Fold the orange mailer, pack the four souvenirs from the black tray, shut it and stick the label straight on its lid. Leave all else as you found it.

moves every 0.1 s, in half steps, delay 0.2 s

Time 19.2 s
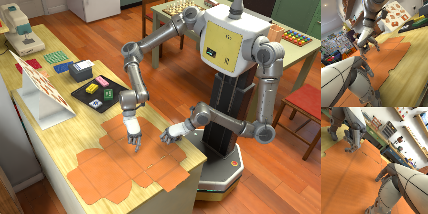C542 R476768481487599493542499409055t511502633i514598635m507547572r489545563e467707593 L523770489483598509594514530026t515479622i517420624m507453580r489457572e638752493

Rt500505501i502498501m500500502r500500502 L487508487
Rt500504500m500499504r500499503 L486506486
Ri502499500m500499504r500499503 L491504492t500501501
Rt500503500m500500503r500499503 L497498497498500507500
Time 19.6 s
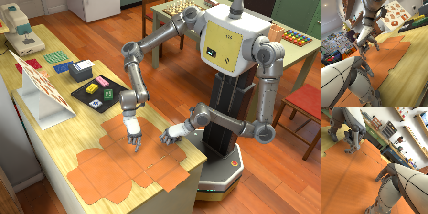C542 R476768481486599493542499409055t511502634i514598635m507547573r489545565e467707593 L521771487483598509594514530025t515478622i517420624m507453580r489457572e637752493

Rm500500502 L502486499495500519500
Rm500500502r500500502 L503478497491500528500
L503474497490500532500t500499500
Rr500500501 L500472497490500532500
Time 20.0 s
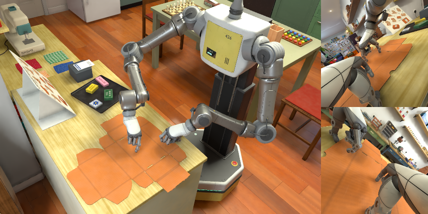C542 R476768481487599493542499409055t511501633i514598634m507547576r489544568e467707593 L521769487474596507593523530027t515480623i517420624m507453580r489457572e639752494

Rt500503501i502500501m500500501r500500501 L498468494491500530500
L491464489494500518500t501497499
Rm500500501 L482462484498500501500t501495499
Ri503499501 L471464477506500485500t501493498
